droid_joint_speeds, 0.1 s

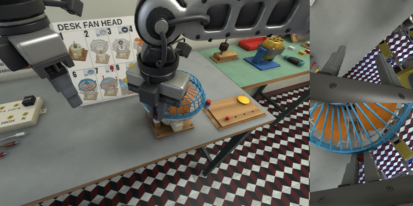R joints 106 15 -92 111 -75 87 -61, 326 7 152, 0 0 -100, -41 -91 0, 11. L joints 132 54 -105 126 121 -92 30, 313 190 227, 0 0 -100, -63 -78 0, 58. Torso joints 360. Base. Head 2 47. Camera 120 3 412, 68 3 -73, 4 -100 0

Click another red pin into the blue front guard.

[-0.02, 0.00, -0.02, 0.01, -0.04, -0.02, 0.01, 0.78, -0.01, 0.00, 0.00, 0.00, -0.01, 0.00, 0.00, 0.47, 0.002, 0.000, 0.000, 0.00, 0.00, 0.00]
